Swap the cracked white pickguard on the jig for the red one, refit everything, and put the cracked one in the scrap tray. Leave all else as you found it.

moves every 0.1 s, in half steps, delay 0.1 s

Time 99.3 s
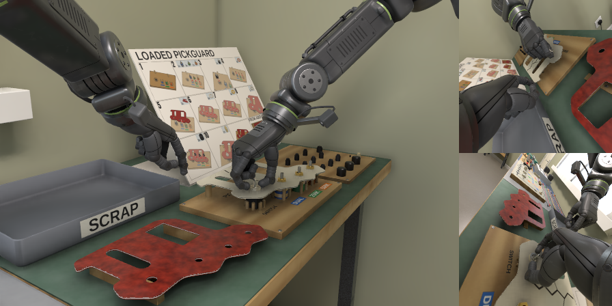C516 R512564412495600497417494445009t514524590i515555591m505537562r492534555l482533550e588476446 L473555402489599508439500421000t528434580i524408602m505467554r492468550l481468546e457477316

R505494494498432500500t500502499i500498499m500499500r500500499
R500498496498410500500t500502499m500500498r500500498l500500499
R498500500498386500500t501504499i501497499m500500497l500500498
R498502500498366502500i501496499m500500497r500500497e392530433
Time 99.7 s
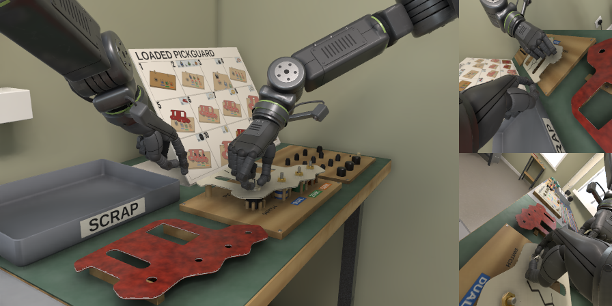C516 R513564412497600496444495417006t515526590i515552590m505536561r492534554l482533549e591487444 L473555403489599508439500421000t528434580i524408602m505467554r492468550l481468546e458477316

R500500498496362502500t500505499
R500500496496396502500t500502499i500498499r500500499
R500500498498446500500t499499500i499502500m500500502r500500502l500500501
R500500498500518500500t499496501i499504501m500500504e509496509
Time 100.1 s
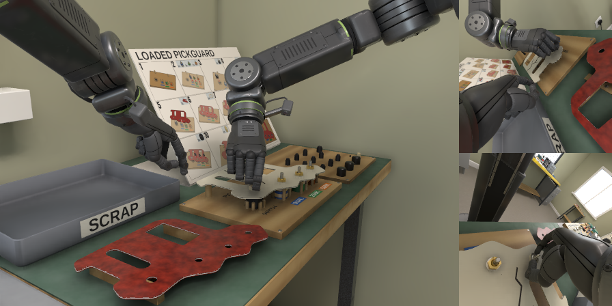C516 R512564412500600493505493400006t515526590i515552590m505536559r492534552l482533548e576491434 L473555402489599508439500421000t528434580i524408602m505467554r492468550l481468546e457477316

R502498500502578500500t499496501i499505501m500500502
R506496499502618500500t499496501m500500502r500500502l500500501
R508492497502634500500t500498500l500500501e605472569
R508492497500622502500e581460555
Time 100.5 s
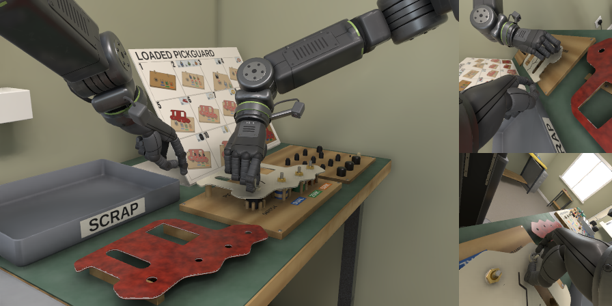C516 R512565412499600495470495405012t514521591i514557591m505536562r492534555l482533549e581490438 L473555402489599508438500421000t528434580i524408602m505467554r492468550l481468546e457477316

R504494496498602504500t500501500
R504496498498584504500t500501500
R502500500498572504500e474414515
R504498502498556504500t500505500i500495500e453406505
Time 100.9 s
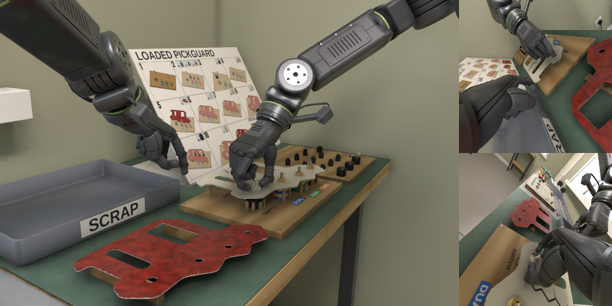C516 R512564412496600497425495435012t514522591i514557591m505536562r492534555l482533550e591484445 L473555402489599508439500421000t528434580i524408602m505467554r492468550l481468546e457477316

hold
R504496498498506500500t500501500i500499500
R503496494498476500500t500502499i500498499m500501499r500500499e546572501
R505496492500452498500t501505497i501495497m500500498r500500498l500500498
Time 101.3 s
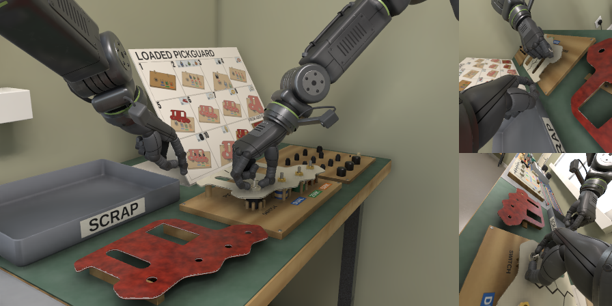C516 R512564413494600497415494448008t514524591i515554591m505536562r492534555l482533550e586472446 L473555402489599508439500421000t528434580i524408602m505467554r492468550l481468546e457477316

R507494495498438500500t501509496i501492496m500500497r500500497l501500498
R504494496498422500500i501494497m500500497
R500498498498400500500t501509497i501493497m500500497r500500498l501501498
R498500500498376502500m500500497r500500498
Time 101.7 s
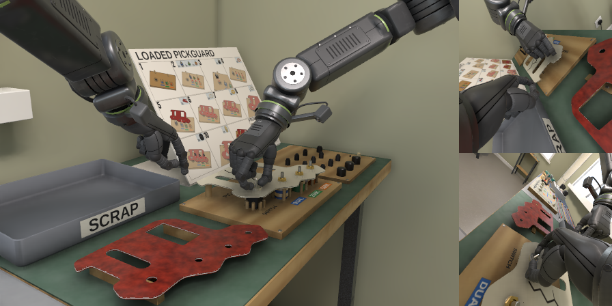C516 R513564412497600496436495424006t515526590i515552590m505536559r492534553l482533548e592486445 L473555403489599508439500421000t528434580i524408602m505467554r492468550l481468546e457477316

R500502498496360502500i501492497r500500498l500500498e383522426
R502500496496370502500t500505498i501495498m500500499r500500499l500500499
R502500496498410500500t499501500i500499500m500500501r500500501l500500501
R502500498500468500500t500499500i500501500
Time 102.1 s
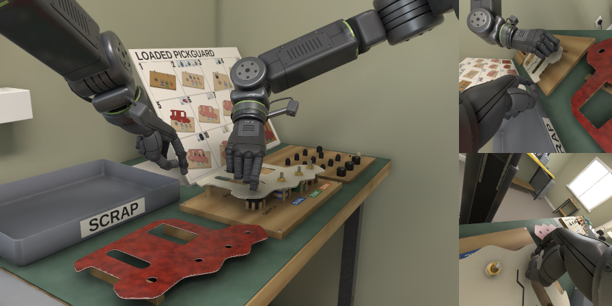C516 R512564412500600493498493400005t515526590i515553591m505536557r492534551l482534546e579491436 L473555402489599508439500421000t528434580i524408602m505467554r492468550l481468546e457477316

R502500500502536500500t500498500i500502500
R502498500502592500500t500497501i500503500m500500501e581494555
R504496496502626500500t499498501
R507492495500632502500e600468565
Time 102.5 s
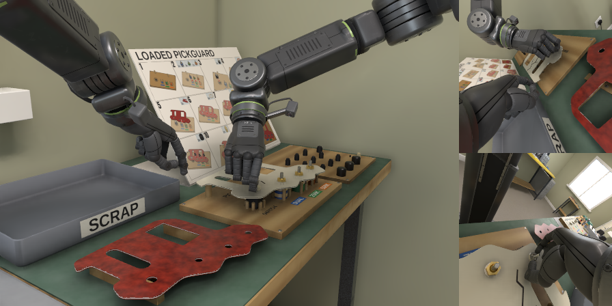C516 R512565412499600494482494402009t515524590i515555591m505536558r492534552l482534547e578491436 L473555402489599508438500421000t528434580i524408602m505467554r492468550l481468546e457477316

R509492495498616502500e573460550
R506494497498594504500e541452534
R504498500498578504500m500500501r500500501l500499501
R502500502500568504500t500501500i499500501m500500504r500500503l500499503e467410513
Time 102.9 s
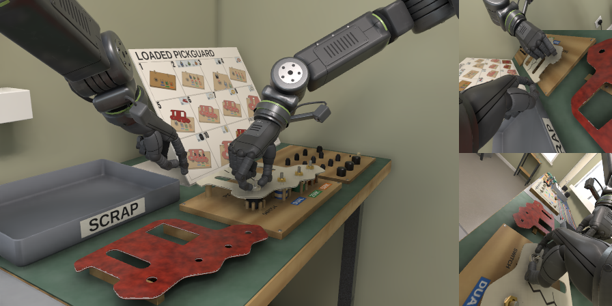C516 R512564412496600497429495429010t514523591i515555591m505536558r492534552l482534547e591485445 L473555402489599508439500421000t528434580i524408602m505467554r492468550l481468546e457477316

R504500502498550504500
Rt500504498i500497499m500500502r500500501l500500501
R504496496498500500500t501508497i501494497m500500498r500500498l500500498
R505496494498472500500t501510496i501491496l501500498
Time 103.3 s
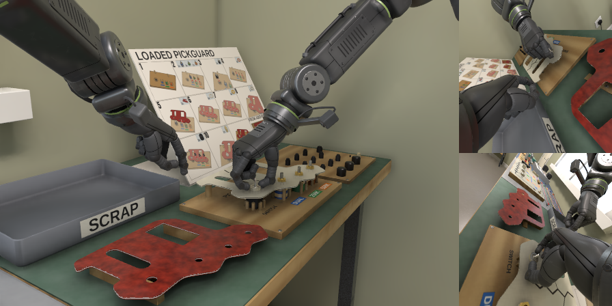C516 R512564413494600497414493449008t514525590i515554591m505536562r492534555l482533550e587473446 L473555402489599508439500421000t528434580i524408602m505467554r492468550l481468546e457477316

R505496492500452498500t501508497i501494498m500500497r500500497l501500498e549594493
R505494492498440500500t501509497i501494498m500500497l501501498e534594483
R503496492498428500500t501509496i501493497r500500498e503572474
R500498496498404500500m500500497r500500498l500500498e462560460
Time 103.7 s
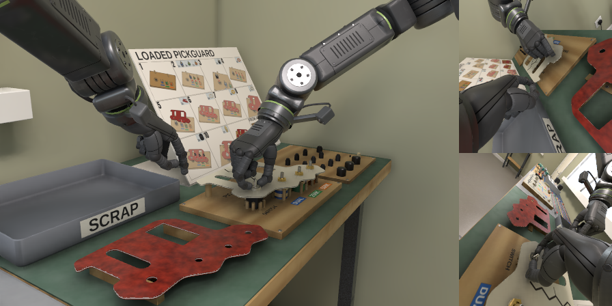C516 R512564412496600497428495431006t514526591i515553591m505536558r492534552l483533547e592483446 L473555403489599508439500421000t528434580i524408602m505467554r492468550l481468546e457477316

R500500498498380500500t501509496i501492497r500500498l500500498
R500502498496364500500e385524428
R502502496496368500500t501506497i501495498m500500499
R502500496496406500500t500502499i500499500m500500501r500500501l500500501
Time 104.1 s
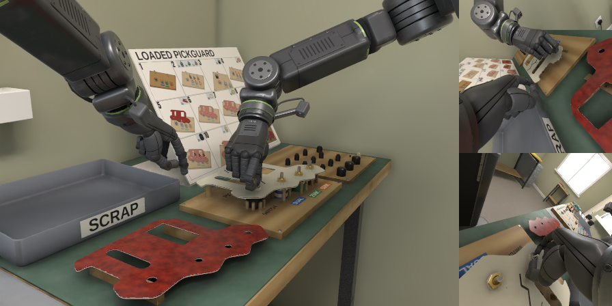C516 R512564412499600495480495402006t514526591i515553591m505536555r492533550l482534545e584491439 L473555402489599508439500421000t528434580i524408602m505467554r492468550l481468546e457477316

R504500496498460500500t500499500i500501500
R504500500500530500500t500499500i500502500e524498519
R504498500502586500500t499498500i499503500
R506496499502624500500e605480571
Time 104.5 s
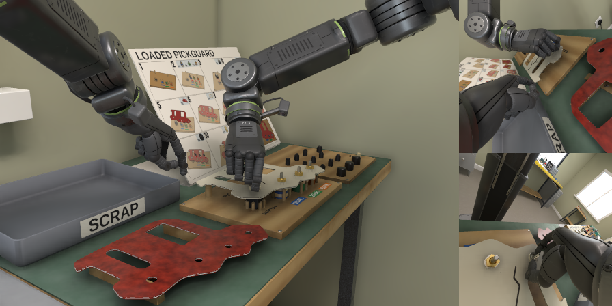C516 R512564412501600493504493400007t515525590i515554590m505536556r492533550l482534546e575491433 L473555402489599508438500421000t528434580i524408602m505467554r492468550l481468546e457477316

R507492495500634502500t500498500
R507492495498618504500t500499500
R506494497498594504500t500499500i500501501m500500502r500500502l500500501
R504496498498574504500t500499500m500500504l500499502e516448524
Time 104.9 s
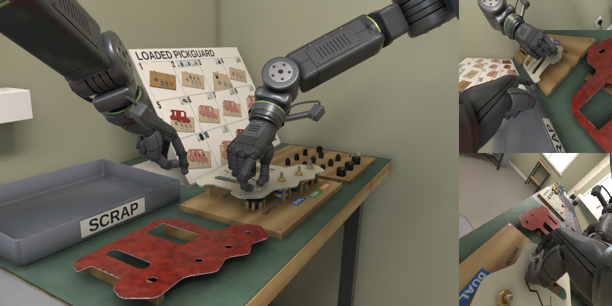C516 R512564412497600496439495421010t514523590i515556590m505536556r492533551l482534546e589487443 L473555402489599508439500421000t528434580i524408602m505467554r492468550l481468546e457477316

R502498502498566502500m500500505
R504498502498554502500t500504500i500496500m500500504r499500504l500500503
R504498500498536502500t500502500i500498500r499500503e466442500
R504498500498512502500t501500500i500499500
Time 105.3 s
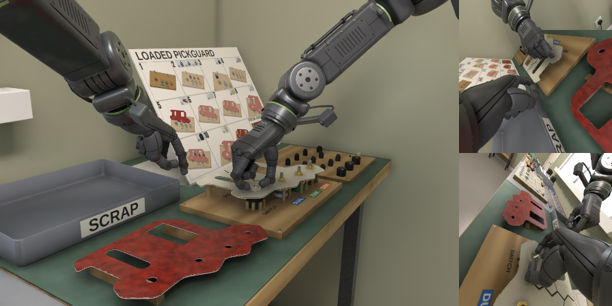C516 R512564413495600498416494446009t514524590i515555591m505536562r492533554l482533549e589477446 L473555403489599508439500421000t528434580i524408602m505467554r492468550l481468546e457477316

R504498496498484500500t500499500i500499500e524538500
R505496494498462500500t501503499i501496499m500501499r500501499
R505494492498448500500t500507497i501492497m500500497r500500498l500500498
R503494492498442502500t500502500i500500501m500500501r500500501l500500501
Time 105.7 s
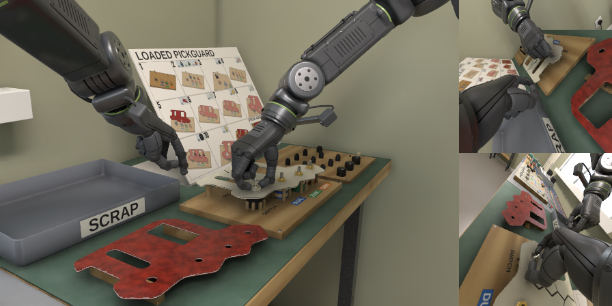C516 R512564413495600497418494444008t514524590i515553591m505536562r491534555l482533550e589478446 L473555402489599508439500421000t528434580i524408602m505467554r492468550l481468546e457477316

R503496494500428500500t500502499i500498499m500500501r500500501l501500500
R500500498500404500500t501503499i501497499m500500499r500501499l501500499
R498502500498378500500t501504498i501496498r500500498e414540441
R500502498496362500500t500505498i501495498m500500497r500500498l500500498
